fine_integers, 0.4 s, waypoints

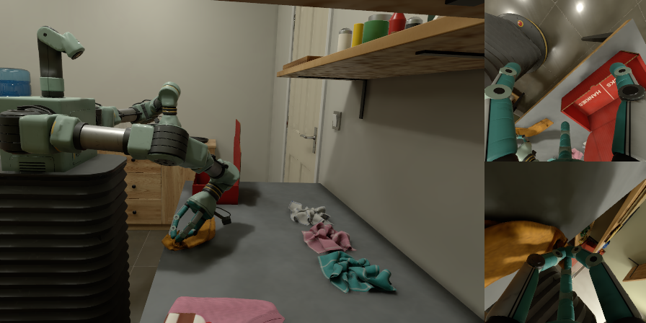R 428 -179 34, -56 -52 -64, -47 -44 77, 0, tips 0 -5 148, 7 2 148, -9 7 149. L 338 331 199, 0 0 -100, 26 97 0, 142, tips 0 82 147, 71 -41 147, -71 -41 147. Base. Camera 517 -1080 443, 9 98 -20, 100 -9 4
42846,-17884,3434,21149,-9179,-4290,0,0,-548,14785,673,243,14790,-858,720,14923,33781,33103,19878,-4109,-31130,3,14210,0,8199,14658,7107,-4103,14654,-7108,-4103,14654,0,0,0

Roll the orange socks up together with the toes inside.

43055,-17732,3689,21356,-9253,-4238,0,0,-1156,14481,825,490,14338,-810,468,14371,33787,33109,19872,-4107,-31125,-8,14210,0,8202,14656,7110,-4105,14653,-7110,-4104,14652,-16,12,6
